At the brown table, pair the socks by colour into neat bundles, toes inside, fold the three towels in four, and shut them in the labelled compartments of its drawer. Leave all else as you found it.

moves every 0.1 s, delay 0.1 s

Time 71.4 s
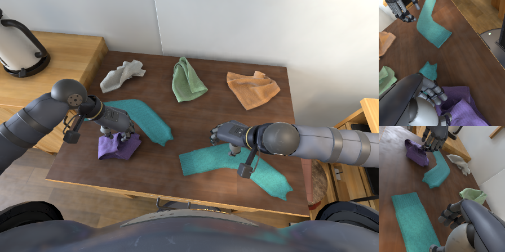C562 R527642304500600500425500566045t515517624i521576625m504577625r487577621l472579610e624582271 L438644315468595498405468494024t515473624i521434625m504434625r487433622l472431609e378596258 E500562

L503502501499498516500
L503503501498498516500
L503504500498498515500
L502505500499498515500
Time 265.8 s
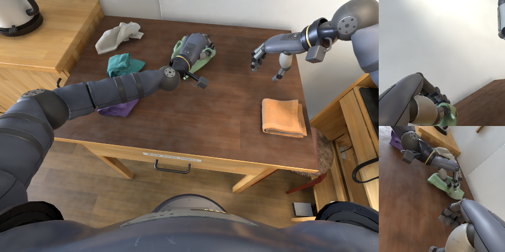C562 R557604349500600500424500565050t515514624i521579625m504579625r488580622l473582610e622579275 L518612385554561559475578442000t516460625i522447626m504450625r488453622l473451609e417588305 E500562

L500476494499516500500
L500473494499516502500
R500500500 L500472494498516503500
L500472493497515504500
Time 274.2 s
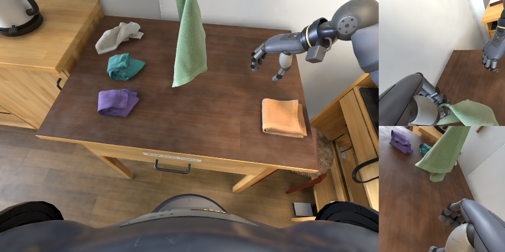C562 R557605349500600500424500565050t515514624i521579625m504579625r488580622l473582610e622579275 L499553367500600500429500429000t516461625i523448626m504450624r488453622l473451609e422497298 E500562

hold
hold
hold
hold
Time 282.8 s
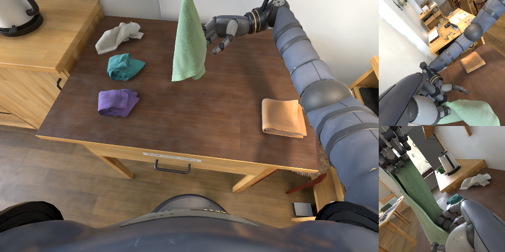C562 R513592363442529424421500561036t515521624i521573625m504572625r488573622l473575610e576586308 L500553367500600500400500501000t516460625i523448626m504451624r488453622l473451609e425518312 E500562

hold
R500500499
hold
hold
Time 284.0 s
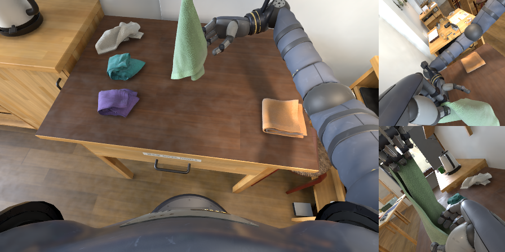C562 R513592362442529424421500561036t515521624i521573625m504572625r488573622l473575610e577587307 L500553367500600500400500501000t516460625i523448626m504451624r488453622l473451609e425516311 E500562

Rt500504500i500496500m500495500r500494500l500497500
R501500500
Rt500504500i500496500m500495500r500495500l500497500
Rt500503500i500496500l500496500
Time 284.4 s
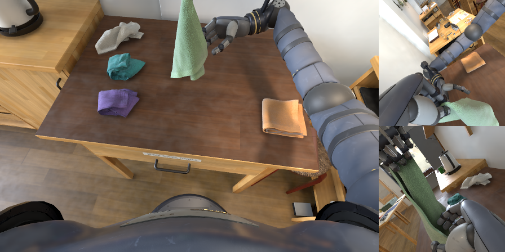C562 R514592362442529424421500561030t515524624i521569625m504568625r488568622l473573610e577586307 L500553367500600500400500501000t516460625i523448626m504451624r488453622l473451609e425516311 E500562

Rt500503500l500496500
Rt500504500m500499500r500496500l500493500
Rt500499500r500498500l500496500
Rt500502500i500498500m500499500r500496500l500495499
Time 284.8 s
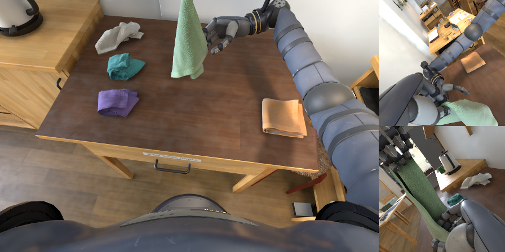C562 R514592362442529424421500561023t515528624i521566625m504566625r488565622l472568610e577586307 L500553367500600500400500501000t516460625i523448626m504451624r488453622l473451609e425516311 E500562

R500500499t500499500i500500501m500500501r499499500l500499500
R501500499t500501500i500501500m500501500r499500500
R502500499i500501500m500501500r500504500l500504500
R502501500
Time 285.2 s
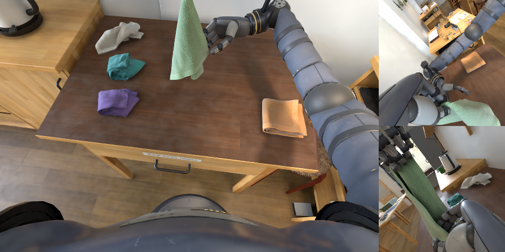C562 R514592362442529424421500561022t515528624i521565626m504565626r487562622l472565610e577587307 L500553367500600500400500501000t516460625i523448626m504451624r488453622l473451609e425516311 E500562

R501501500
R501500500m500499500
R501500499
hold
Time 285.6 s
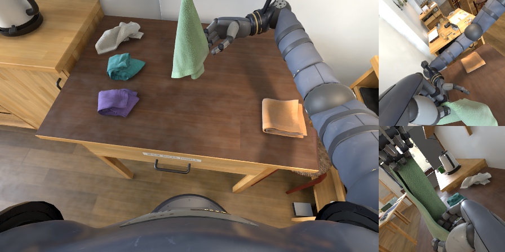C562 R515593362442529424421500561022t515528624i521566626m504566625r488566622l472568609e577587307 L500553367500600500400500501000t516460625i523448626m504451624r488453622l473451609e425516311 E500562

hold
hold
hold
hold
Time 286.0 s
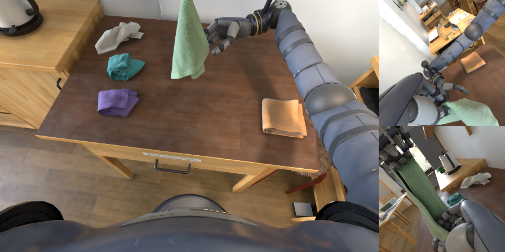C562 R515593362442529424421500561022t515529624i521566626m504565625r488566622l472568609e578587307 L500553367500600500400500501000t516460625i523448626m504451624r488453622l473451609e425516311 E500562

hold
hold
Rt500504500i500494500m500495500r500494500l500495500
hold
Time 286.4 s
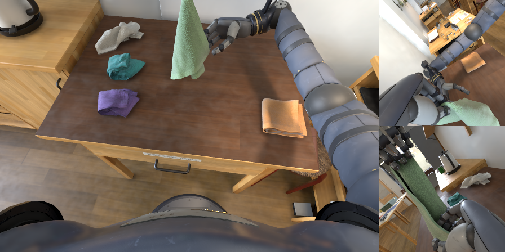C562 R515593362442529424421500561022t515529624i521566626m504565625r488566622l472568609e578587307 L500553367500600500400500501000t516460625i523448626m504451624r488453622l473451609e425516311 E500562

Rt500504500i500494500m500495500r500494500l500495500
Rt500503500i500494500m500495500r500494500l500495500
Rt500503500i500494500m500495500r500494500l500495500
Rt500503501i500494500m500495500r500494499l500495500
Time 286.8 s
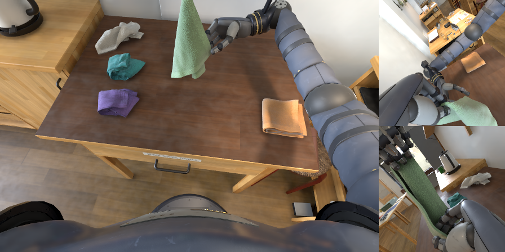C562 R515593362442529424421500561010t515533624i521558626m504559625r488558622l472561609e578587307 L500553367500600500400500501000t516460625i523448626m504451624r488453622l473451609e425516311 E500562

Rt499504500i500493499m500495500r500494499l500495500
Rt499505500i500493499m500495500r500495500l500495500
Rt500506500i500494499m500494500r500495500l501494500
Rt500507500m500494500r500496500l501494500
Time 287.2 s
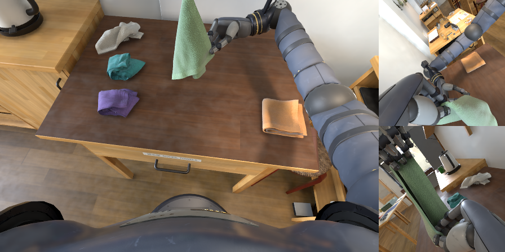C562 R515593362442529424421500561001t515536625i521552626m504552626r488551622l472555609e578587307 L500553367500600500400500501000t516460625i523448626m504451624r488453622l473451609e425516311 E500562

Rt500506499i499496499m500498499
Rt501518494i498490496m500495497
Rt503531487i498483493m501492495
Rt505539480i497478489m501488494
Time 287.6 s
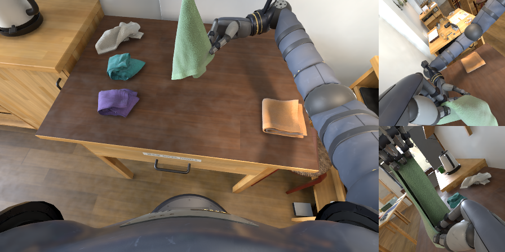C562 R515593362442529424421500561000t515537626i521551626m504550626r488547622l473549609e578587307 L500553367500600500400500501000t516460625i523448626m504451624r488453622l473451609e425516311 E500562

hold
R501500499t505537481
Rm503492495
hold
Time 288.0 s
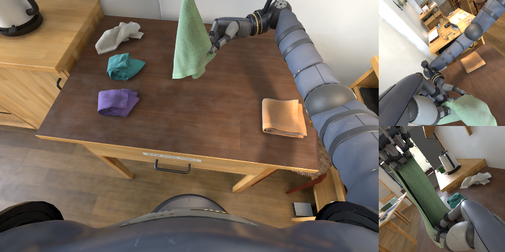C562 R515593361442529424421500561000t516540625i522550626m502547625r488547621l473549609e578587307 L500553367500600500400500501000t516460625i523448626m504451624r488453622l473451609e425516311 E500562

R500500499
hold
R500500499
hold
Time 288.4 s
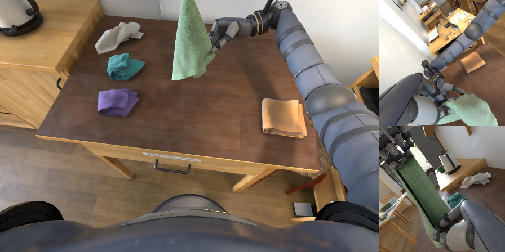C562 R515593361442529424421500561000t516540625i523550626m506548626r488547621l473549609e578587307 L500553367500600500400500501000t516460625i523448626m504451624r488453622l473451609e425516311 E500562

R500500499i496479490
hold
R500500499
Rm499490494
hold
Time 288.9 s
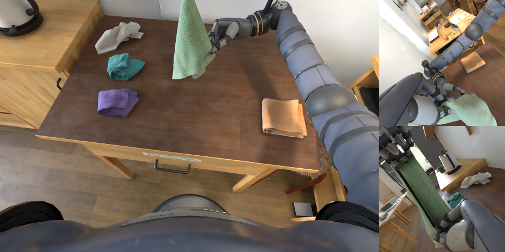C562 R515593361442529424421500561000t516540625i522550626m506548626r488547621l473549609e578588306 L500553367500600500400500501000t516460625i523448626m504451624r488453622l473451609e425516311 E500562

hold
R504498497501501499500 L500500497500498500500
R508496493503502497500 L501500494500496500500
R513493489505503494500 L502499491500494500500
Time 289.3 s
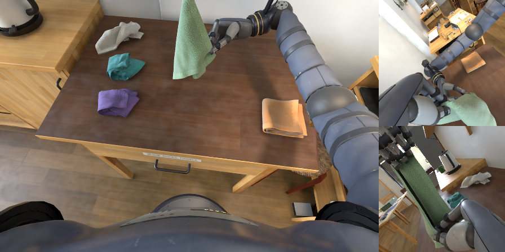C562 R516593360442530425421500561000t516540625i522550626m506548626r488547622l473549609e580588306 L500553366500600500400500500000t516460625i523448626m504451624r488453622l473451609e424516311 E500562

R515491487506503493500 L503499488500493500500
R516490486506503493500 L503500487500493500500
R515490486506504492500 L503501487500493500500
R515491486506504492500 L503501487500492500500
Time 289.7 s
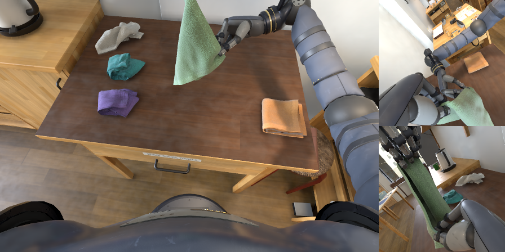C562 R522590355442542430424502565000t516540625i522550626m506548626r488547622l473549609e590589300 L501553362500600500401500490000t516460625i523448626m504451624r488453622l473451609e419513308 E500562

R514491486506503492500 L502501487500492500500
R514489486506503493500 L503501487500492500500
R514490486507504493500 L503501488500493500500
R513490486507504492500 L503502488500493500500e496487491
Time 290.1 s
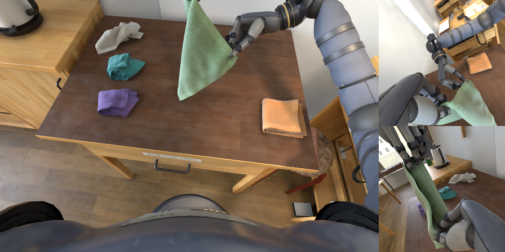C562 R528586349444555438428505570000t516540625i522551626m506548625r488547622l473549609e601588294 L502554356500600500403500478000t516460625i523448626m504450624r488453622l473451609e416509305 E500562

R512490487506503492500 L502502487500492500500
R512489487506503492500 L502502487500492500500
R512489486506504492500 L503503487500493500500
R511490486506504492500 L503503488500493500500
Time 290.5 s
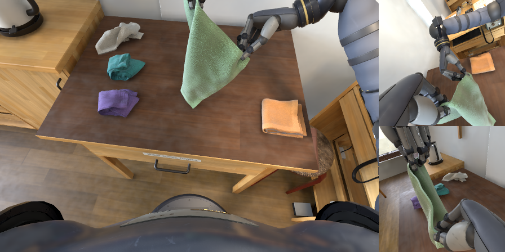C562 R534582344448568448433506574000t516540625i522551626m506548625r488547622l473549609e609584289 L503555350500600500406500466000t516460625i523448626m504450624r488453622l473451609e414504301 E500562

R511490487506503493500m499491495 L503502488500492500500
R511489487506503493500 L503503487500492500500
R510489487506504492500 L503504487500492500500
R509490487506504492500 L502504488500492500500e506483487
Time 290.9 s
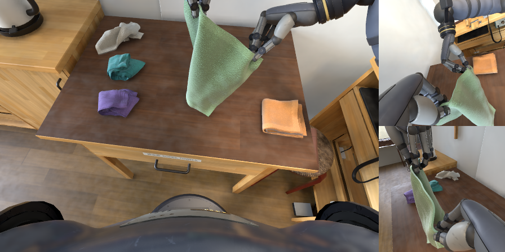C562 R539578338454578458438507579000t516540625i522551626m506548625r488547622l473549609e617580283 L505557345500600500410500455000t516460625i523448626m504450624r488453622l473451609e414499297 E500562

R508490487506503492500 L503503487500493500500
R508490487507503492500 L503504487500493500500
R508490487507504492500 L502505488500492500500
R507490488506504492500i497478489 L503504487500492500500
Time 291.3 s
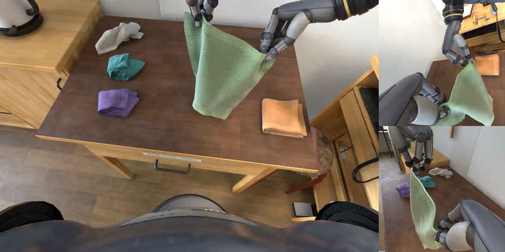C562 R543574333462587469444506583000t516540625i522551626m506548625r488547622l473549609e622574279 L506559339500600500416500445000t516460625i523448626m504450624r488453622l473451609e416492291 E500562

R507490488506503492500 L503504487500493501500
R506490487506503492500 L502505488500493500500
R505491487506504492500 L502506488500492500500e512486487
R505491488506504492500 L502506487500492500500e511489489
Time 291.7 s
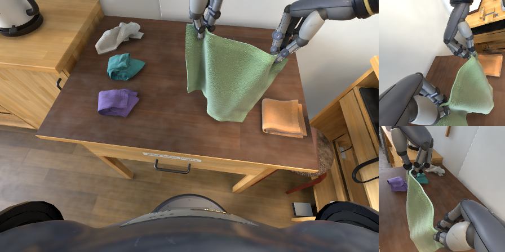C562 R547570328472594479449504586000t517541625i522551626m506548625r488547622l473549609e625569276 L507561334500600500423500436000t516460625i523448626m504450624r488453622l473451609e421485285 E500562

R505491488506503493500 L503506487500492500500e509492492
R503492489506503493500 L503505489500493500500e509493493
R502493491505503494500 L503504491500494500500e509493493
R502495493503502496500 L501504493500496500500e506496496
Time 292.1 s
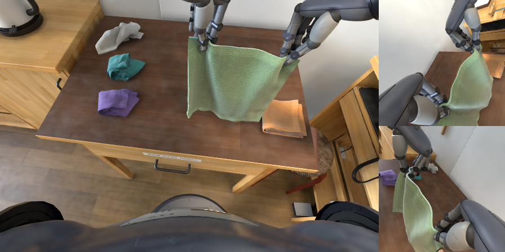C562 R549566323482598490455501589000t517541625i522551626m506548625r488547622l473549609e627565274 L508563328500600500431500427000t516460625i523448626m504450624r488453622l473451609e425481281 E500562

R501497496502501497500 L501503495500497500500e503498498
R500498498501501498500
hold
hold
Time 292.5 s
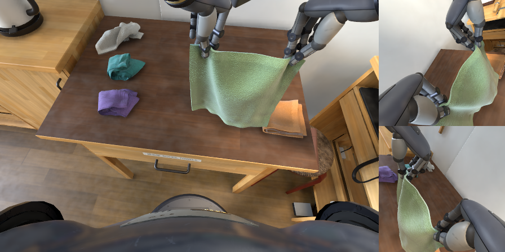C562 R550565321487599494457500590000t517541625i522551626m506548625r488547622l473549609e628563275 L509565326500600500435500424000t516460625i523448626m504450624r488453622l473451609e427479279 E500562

hold
hold
hold
hold
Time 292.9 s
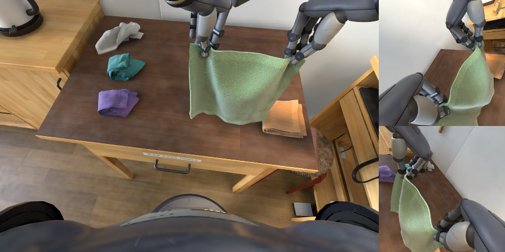C562 R550565321487599494457500590000t517541625i522551626m506548625r488547622l473549609e628563275 L509565326500600500435500424000t516460625i523448626m504450624r488453622l473451609e427479279 E500562

hold
hold
hold
hold
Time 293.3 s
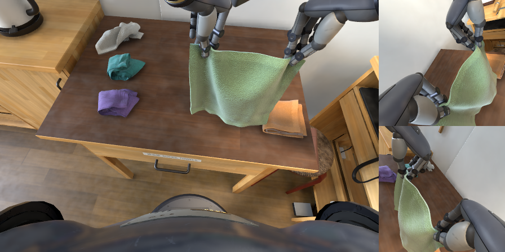C562 R550565321487599494457500590000t517541625i522551626m506548625r488547622l473549609e628563275 L509565326500600500435500424000t516460625i523448626m504450624r488453622l473451609e427479279 E500562

hold
hold
hold
hold
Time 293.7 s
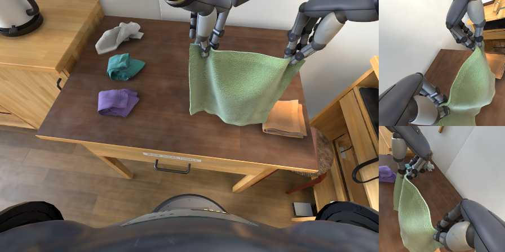C562 R550565321487599494457500590000t517541625i522551626m506548625r488547622l473549609e628563275 L509565326500600500435500424000t516460625i523448626m504450624r488453622l473451609e427479280 E500562

hold
hold
hold
hold
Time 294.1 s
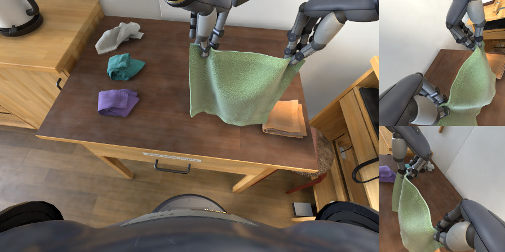C562 R550565321487599494457500590000t517541625i522551626m506548625r488547622l473549609e628563275 L509565326500600500435500424000t516460625i523448626m504450624r488453622l473451609e427479280 E500562

hold
hold
hold
hold
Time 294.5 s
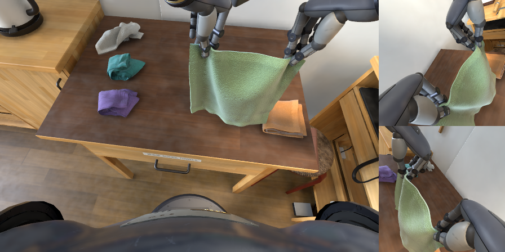C562 R550565321487599494457500590000t517541625i522551626m506548625r488547622l473549609e628563275 L509565326500600500435500424000t516460625i523448626m504450624r488453622l473451609e427479279 E500562

hold
hold
hold
hold
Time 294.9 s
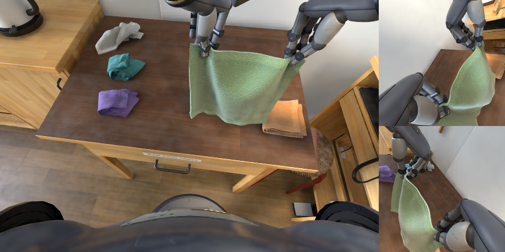C562 R550565321487599494457500590000t517541625i522551626m506548625r488547622l473549609e628563275 L509565326500600500435500424000t516460625i523448626m504450624r488453622l473451609e427479279 E500562

hold
hold
hold
hold
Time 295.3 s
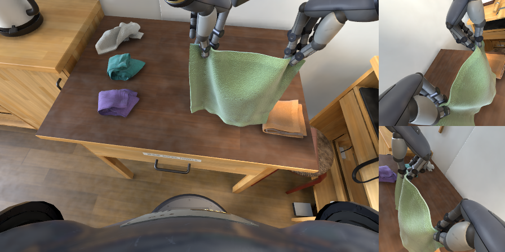C562 R550565321487599494457500590000t517541625i522551626m506548625r488547622l473549609e628563275 L509565326500600500435500424000t516460625i523448626m504450624r488453622l473451609e427479279 E500562

hold
hold
hold
hold
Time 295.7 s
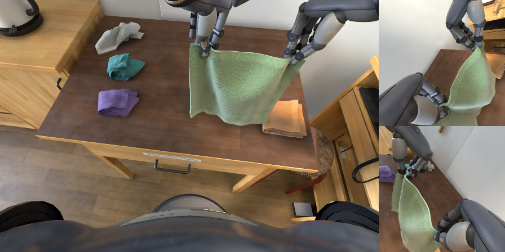C562 R550565321487599494457500590000t517541625i522551626m506548625r488547622l473549609e628563275 L509565326500600500435500424000t516460625i523448626m504450624r488453622l473451609e427479279 E500562

hold
hold
hold
hold
